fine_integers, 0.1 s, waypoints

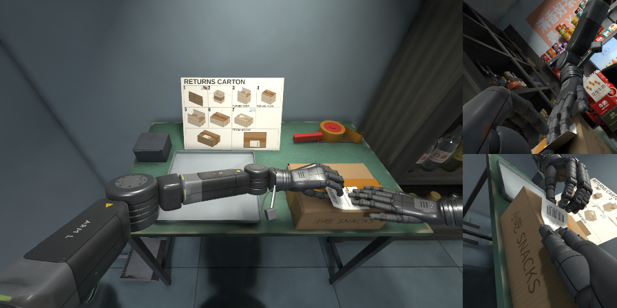R 409 -405 821, 15 26 -95, 42 86 30, 29, tips 55 104 75, 27 143 97, 4 154 101, -18 145 98, -40 123 85. L 447 -259 893, 6 -78 -62, 6 62 -78, 17, tips 15 -31 124, 21 -63 125, 4 -63 125, -12 -64 122, -27 -66 109. Base. Head 3 41. Camera 103 3 1365, 72 5 -69, 6 -100 0
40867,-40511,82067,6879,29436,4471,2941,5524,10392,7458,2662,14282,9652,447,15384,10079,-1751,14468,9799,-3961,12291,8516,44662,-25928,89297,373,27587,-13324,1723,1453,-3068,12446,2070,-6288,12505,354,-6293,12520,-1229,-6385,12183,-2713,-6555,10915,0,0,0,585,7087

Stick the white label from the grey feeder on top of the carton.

40495,-40786,81148,7063,29736,3912,1552,5477,10437,7448,2663,13984,10054,448,14139,11280,-1751,14119,10147,-3954,12268,8473,44634,-26040,89310,520,27634,-13358,1761,1441,-3047,12448,2073,-6295,12504,359,-6291,12455,-1323,-6331,12116,-2719,-6500,10913,-22,-1,6,593,7088
